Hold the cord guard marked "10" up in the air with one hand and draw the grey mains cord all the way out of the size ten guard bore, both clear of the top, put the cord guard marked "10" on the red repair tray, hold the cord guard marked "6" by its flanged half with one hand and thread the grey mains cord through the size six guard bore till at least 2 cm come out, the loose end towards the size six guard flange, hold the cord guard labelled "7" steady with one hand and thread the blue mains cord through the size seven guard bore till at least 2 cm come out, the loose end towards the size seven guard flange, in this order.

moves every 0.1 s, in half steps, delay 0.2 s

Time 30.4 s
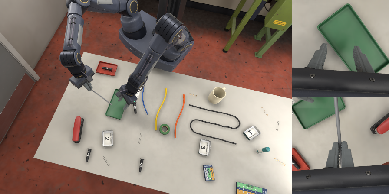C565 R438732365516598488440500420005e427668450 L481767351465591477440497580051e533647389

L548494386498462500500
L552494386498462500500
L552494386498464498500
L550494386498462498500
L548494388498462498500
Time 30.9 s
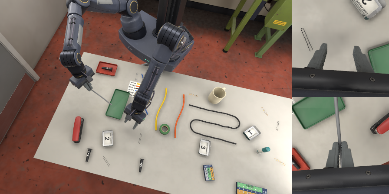C565 R438732365516598488440500420005e427668450 L493766323474591468419498559051e533651384

L549494390498464498500
L548494395498466500500e478556466
L544494406498470500500
L531496431498478498500
L521496456498484498500
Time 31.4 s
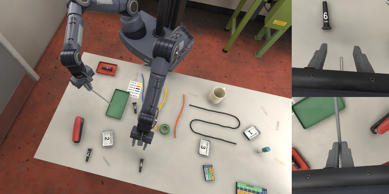C565 R438732364516598488440500420005e427668450 L507765290489591460403499526051e528666374

L510496479
hold
L500498502
L500498502500500500500
hold
hold
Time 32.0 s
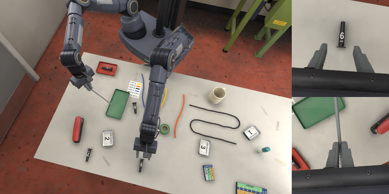C565 R438732365516598488440500420005e427668450 L510765281493591458401500516051e527670371

hold
hold
L499498504
hold
L499496504
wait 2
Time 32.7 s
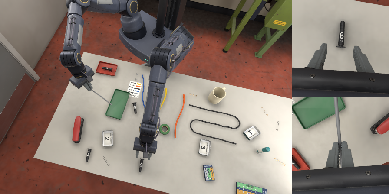C565 R438732364516598488440500420005e427668450 L510765281493591458401500516051e527670372

hold
L500508498500500500486
L497520495
L495536489
L494546483
L496550482
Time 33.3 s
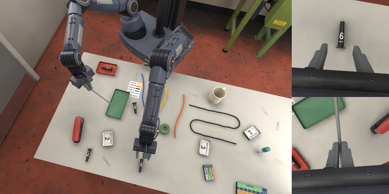C565 R438732365516598488440500420005e427668450 L510767281493591459401500516042e526672371

L496544484
L497532488
L498522492
L499510496
hold
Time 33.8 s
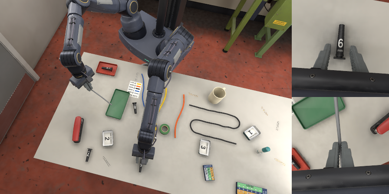C565 R438732364516598488440500420005e427668450 L509779276493591459401500516037e526683366

hold
L501498504498500500464
L500498502
L500498502500500500500
hold
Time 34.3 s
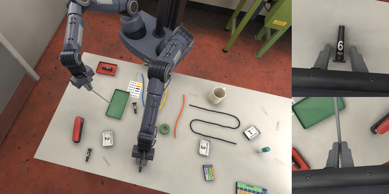C565 R438732365516598488440500420005e427668450 L508781275493591458401500516037e526685365

hold
hold
hold
hold
L500482502
L501462504
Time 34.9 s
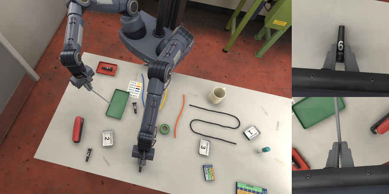C565 R438732364516598488440500420005e427668450 L508781275493591458401500516014e526685365

L501434512500506500500
L500418525500516500500
L501420549502532498500
L501438574503548495500
L499450586503558495500
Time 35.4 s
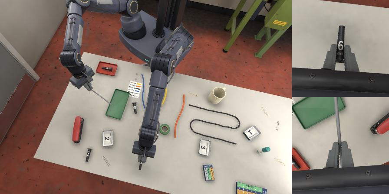C565 R438732365516598488440500420005e427668450 L508767278490591459403500524014e528675368

R501498504 L500458590503560495500
R505500511 L502462590503558493500
R510504518498500498500 L502462590503558493500
R518508533497500497500 L501460592503560495500
R525510546497498495500 L503462592503560495500
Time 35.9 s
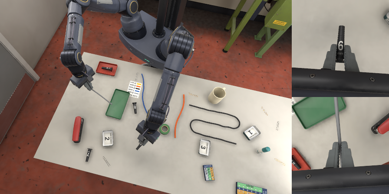C565 R439733366516598488440500420005e426667452 L509753303475592471432504574014e547651378

R532514558497498495500 L503462592503560495500
R538518567496498493500 L505462591503560495500e539468536
R541518571494498493500 L505462591503558495500e533472536
R541518573494498493500 L503462592503558495500
R541518573496498493500 L507462591503558493500
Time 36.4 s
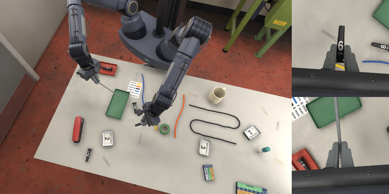C565 R447737379521597484440500420005e423662462 L510744325468594487476505597014e559643386

R541520573496498493500 L507462591503558493500
R546518565496498493500 L506462589503558495500
R551512554496498493500e497490531 L506462589505558495500
R554504529 L507464585503556495500
R550498503497500497500 L507468574503548495500
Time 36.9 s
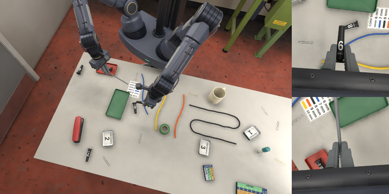C565 R458742397527594480442500419005e421656476 L511734349471595506530503595014e568636397

R539494489 L507476556503536495500
R522494489 L504484536502524498500
R511496493 L500492518500512500500
R504498499
hold
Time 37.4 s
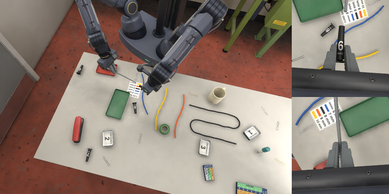C565 R468742397529593479442500419005e423654475 L512728364478596517561500579014e573633404

hold
hold
R500498502
R500498500
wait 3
R511496495
R520494487
